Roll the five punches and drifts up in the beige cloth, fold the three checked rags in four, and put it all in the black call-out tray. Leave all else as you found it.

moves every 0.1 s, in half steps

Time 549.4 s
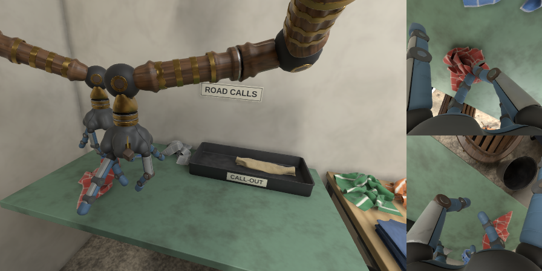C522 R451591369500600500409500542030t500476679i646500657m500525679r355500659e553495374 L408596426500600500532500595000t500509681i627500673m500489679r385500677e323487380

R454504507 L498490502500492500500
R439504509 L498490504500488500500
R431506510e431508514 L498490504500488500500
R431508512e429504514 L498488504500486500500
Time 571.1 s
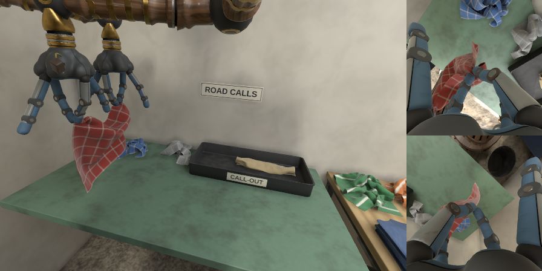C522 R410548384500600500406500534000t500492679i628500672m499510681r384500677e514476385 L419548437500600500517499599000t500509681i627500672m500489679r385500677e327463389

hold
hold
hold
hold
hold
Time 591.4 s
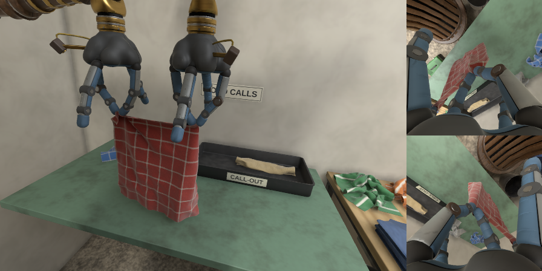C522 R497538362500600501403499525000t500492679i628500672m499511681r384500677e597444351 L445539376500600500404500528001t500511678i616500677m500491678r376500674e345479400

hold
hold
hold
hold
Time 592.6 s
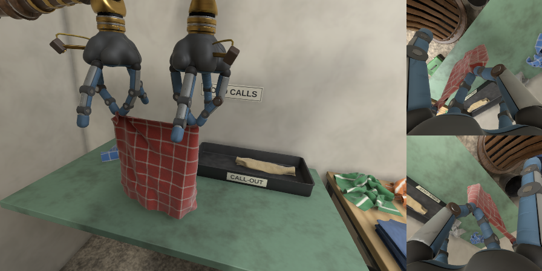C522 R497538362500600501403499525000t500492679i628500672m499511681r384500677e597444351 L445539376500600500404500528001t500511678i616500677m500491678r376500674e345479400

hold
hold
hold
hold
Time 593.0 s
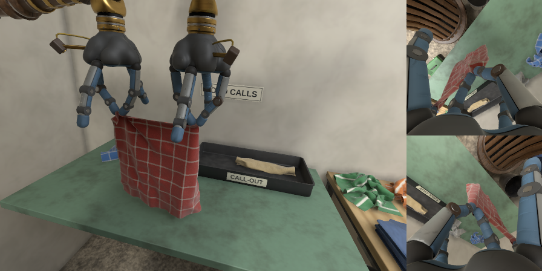C522 R497538362500600501403499525000t500492679i628500672m499511681r384500677e597444351 L445539376500600500404500528001t500511678i616500677m500491678r376500674e345479400

hold
hold
hold
hold
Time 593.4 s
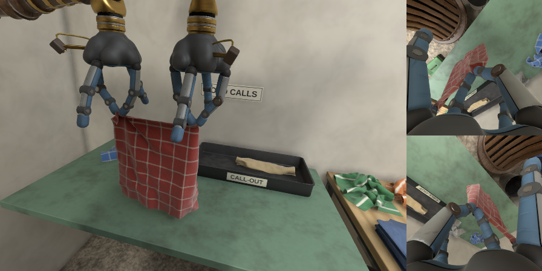C522 R497538362500600501403499525000t500492679i628500672m499511681r384500677e597444351 L445539376500600500404500528001t500511678i616500677m500491678r376500674e345479400

hold
hold
hold
hold
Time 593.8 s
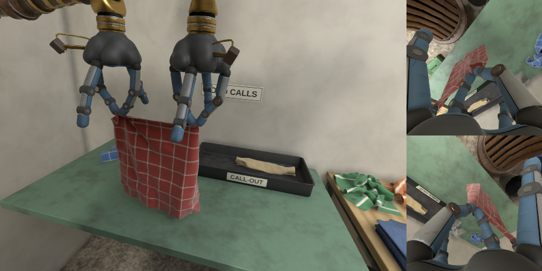C522 R497538362500600501403499525000t500492679i628500672m499511681r384500677e597444351 L445539376500600500404500528001t500511678i616500677m500491678r376500674e345479400

hold
hold
hold
hold
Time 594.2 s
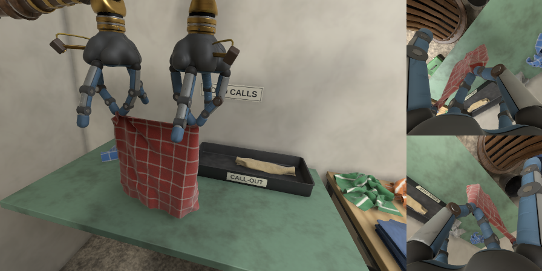C522 R497538362500600501403499525000t500492679i628500672m499511681r384500677e597444351 L445539376500600500404500528001t500511678i616500677m500491678r376500674e345479400

hold
hold
hold
hold
hold
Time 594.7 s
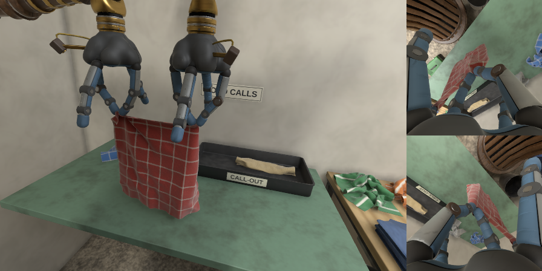C522 R497538362500600501403499525000t500492679i628500672m499511681r384500677e597444351 L445539376500600500404500528001t500511678i616500677m500491678r376500674e345479400

R500502498500504498500 L500500498500496500500
R500504498500512498500 L500502498500494500500
R500506498498520500500 L498506498502490500500
R500508496498526500500 L500508498502486500500
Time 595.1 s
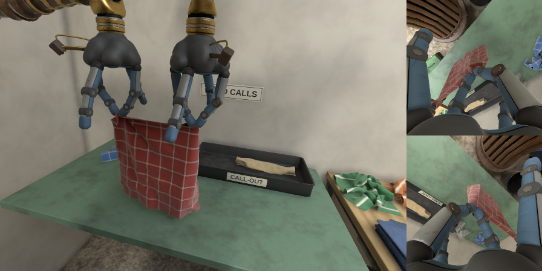C522 R496539362500600500406500535000t500492679i628500672m500511681r384500677e597444351 L445539376501600500403500523001t500511678i616500677m500491678r376500674e345480400

R500510496500528500500 L500510496500484502500
R500512498500530500500 L500510496500484502500
R500512498500530500500e496506504 L500508496500484500500
R500510496500528500500 L500508496500484500500
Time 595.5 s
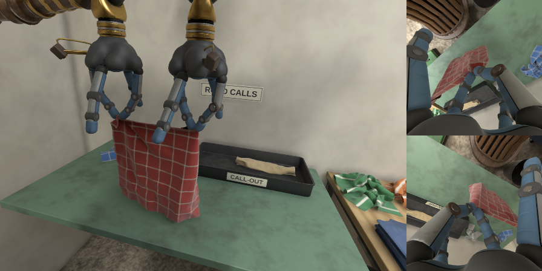C522 R496541362500600500417500555000t500492679i628500672m500511681r384500677e596446352 L446541375500600500401500510000t500511678i616500677m500491678r376500674e345482399

R500508496500528500500 L500508496500484500500
R500508496500528500500 L502508496500484500500
R500508498500528500500 L502508496500486500500
R498508498500528500500 L500508496500486500500
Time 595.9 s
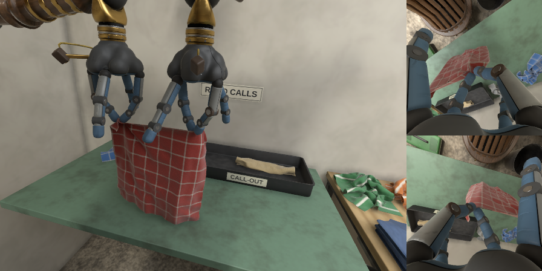C522 R496543362500600500429500570000t500492679i628500672m500511681r384500677e597448352 L446543375500600500400500500000t500511678i616500677m500492678r376500674e346484399

R498510496500528500500 L500506496502484500500
R498510496500528500500 L500506496502484500500
R500508496500528500500e496506502 L500508494500486500500
R500506496500528500500 L502508496500486500500
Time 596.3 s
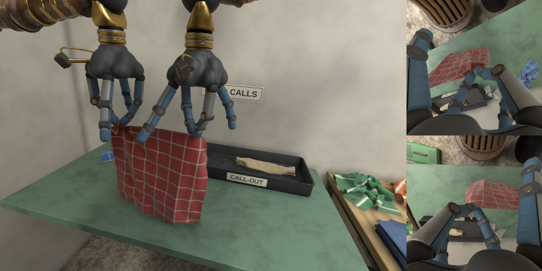C522 R496545362500600499448501586000t500492679i628500672m501511681r384500677e596451353 L446545375500600500401500487000t500511678i616500677m500492678r376500674e346486398

R498504498500522500500 L502504496500488500500
R500504498500514500500 L500502496500492500500
hold
R500500496500502500500 L500500498
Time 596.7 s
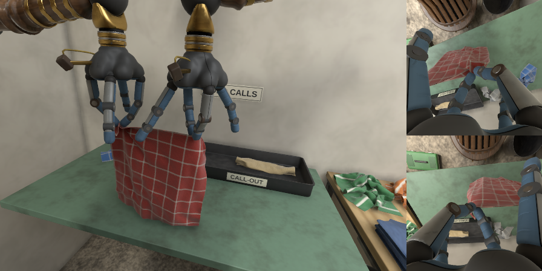C522 R496546362500600499456501590000t500492679i628500672m501511681r384500677e596452353 L446546375500600500402500482000t500511678i616500677m500492678r376500674e346487398

hold
hold
hold
hold
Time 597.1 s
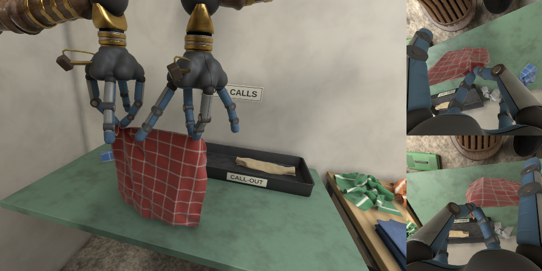C522 R496546362500600499457501590000t500492679i628500672m501511681r384500677e596452353 L446546375500600500402500482000t500511678i616500677m500492678r376500674e346487398

hold
hold
hold
hold
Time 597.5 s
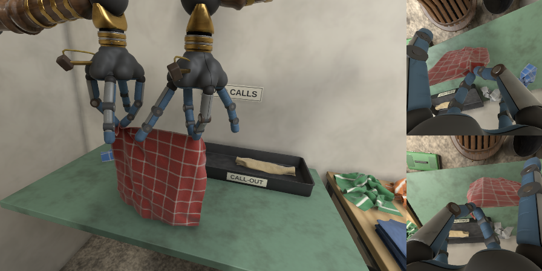C522 R496546362500600499457501590000t500492679i628500672m501511681r384500677e596452353 L446546375500600500402500482000t500511678i616500677m500492678r376500674e346487398

hold
hold
hold
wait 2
R502502506 L502502506
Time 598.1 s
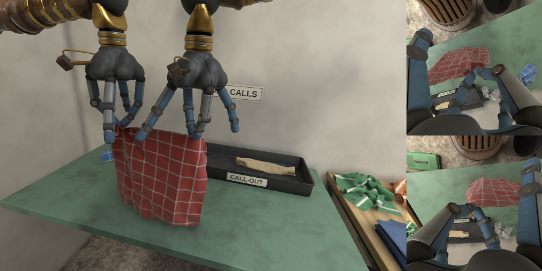C522 R496546362500600499457501590000t500492679i628500672m501511681r384500677e596452353 L446546375500600500402500482000t500511678i616500677m500492678r376500674e346487398

R505506514502500500500 L505506514
R507514524 L507514524
R508520533 L510520531500498500500
R510524537 L510524535e502500500
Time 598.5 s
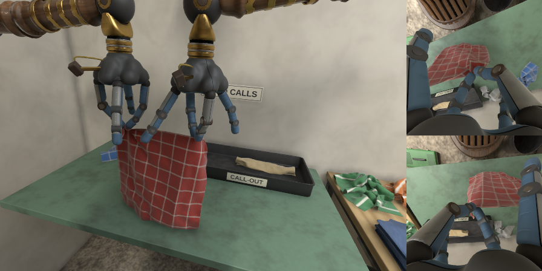C522 R497550368500600500457500590000t500492679i628500672m501511681r384500677e597454353 L448550381500600500402500481000t500511678i616500677m500492678r376500674e346489398

R510524535 L510526535e504502500
R510524533502500500500 L508526535
R510526533 L508526533
R510528533e496510504 L508526531
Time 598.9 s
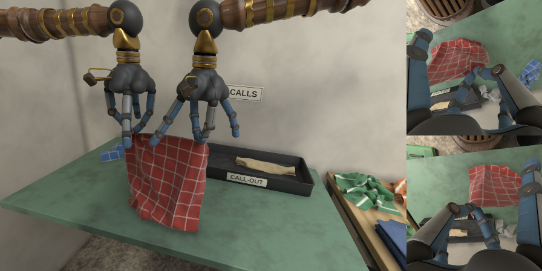C522 R500556376500600500457500590000t500492679i628500672m501511681r384500677e597458353 L449556389500600500402500481000t500511678i616500677m500492678r376500674e346490398

R508528531e498510504 L510528531
R508528531 L508528531
R508530531 L508528531
R508528531 L508528531
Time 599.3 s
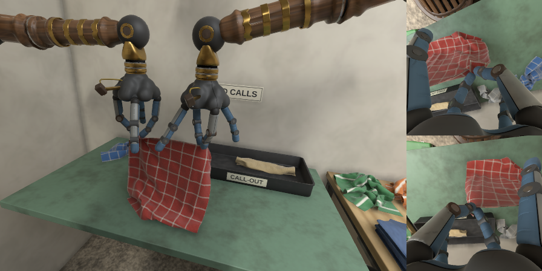C522 R501563384500600500457500590000t500492679i628500672m501511681r384500677e596461354 L451563397500600500402500481000t500511678i616500677m500492678r376500674e347492397

R508528529 L508530531
R508528529 L508528531
R510528531 L508528531
R510530531 L508528531
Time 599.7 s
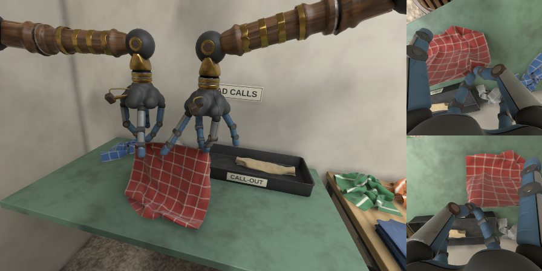C522 R503569390500600500457500590000t500492679i628500672m501511681r384500677e595465354 L453569403500600500402500481000t500511678i616500677m500492678r376500674e349495398

R508530531e492514508 L508528531
R508528533 L508528531
R510526533 L508528531
R508528531 L508528531
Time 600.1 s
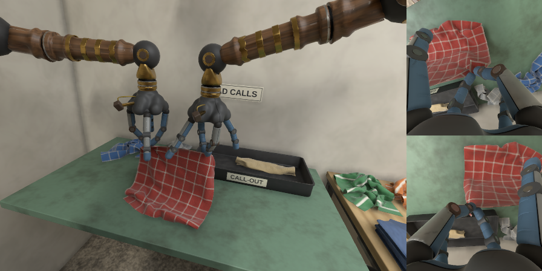C522 R505576399500600500457500590000t500492679i628500672m501511681r384500677e593469356 L455576412500600500402500481000t500511678i616500677m500492678r376500674e352497398

R508528529 L508528531e518506507
R508528531 L508528531e520504509
R508526531 L508526531
R507520522 L507520524
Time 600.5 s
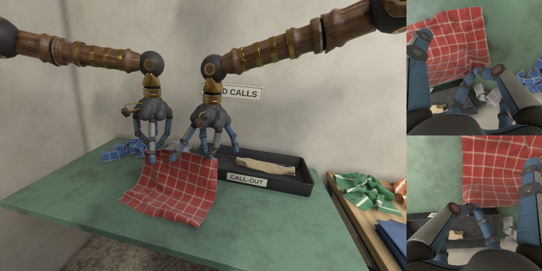C522 R507583406500600500457500590000t500492679i628500672m501511681r384500677e591473357 L457583419500600500402500481000t500511678i616500677m500492678r376500674e355499399

R505514514 L503514514
R504506506 L502506506
hold
hold
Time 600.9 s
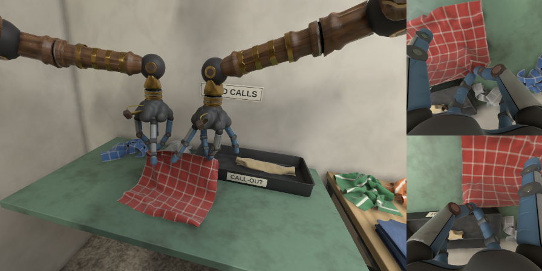C522 R508584408500600500457500590000t500492679i628500672m501511681r384500677e591475358 L457584420500600500402500481000t500511678i616500677m500492678r376500674e356500399

hold
hold
hold
hold
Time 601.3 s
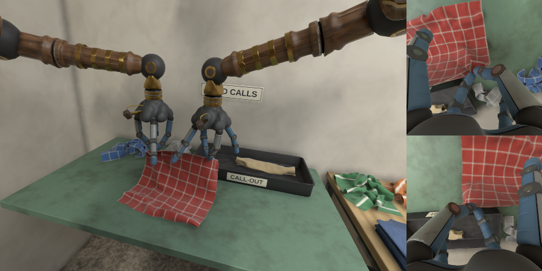C522 R508584408500600500457500590000t500492679i628500672m501511681r384500677e591475358 L457584420500600500402500481000t500511678i616500677m500492678r376500674e356500399

hold
hold
hold
hold
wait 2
